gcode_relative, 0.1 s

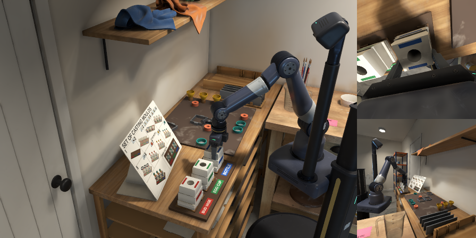R 254 426 99, 1 0 -100, 50 -86 1, 74. Base. Camera -743 1324 1050, 72 -49 -50, -57 -82 -1

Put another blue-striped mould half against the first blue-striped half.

G91 G1 X0.0 Y0.0 Z0.0 A0.0 B0.0 C0.0 S91.8
